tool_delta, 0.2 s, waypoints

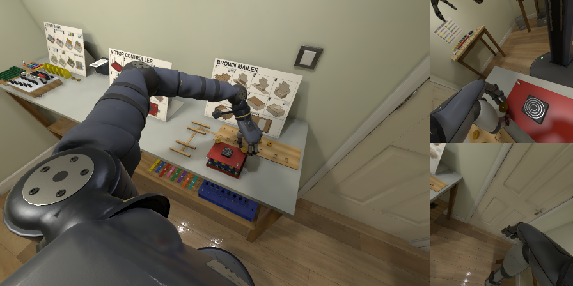R 545 295 -116, 0 100 0, 62 0 78, 96, tips 15 -12 123, 21 106 124, 4 106 125, -13 107 122, -28 104 102. L 121 535 407, -2 100 2, -57 -3 82, 30, tips 15 -25 124, 24 -70 125, 6 -69 125, -10 -41 65, -22 -39 57. Base. Head 38 50. Camera 627, 0 77 64, 100 0 0

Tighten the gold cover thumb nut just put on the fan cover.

R500500500 L501499500501501449501t500500500i500500500m500500500r500501501l501500501 B500500500 E499500
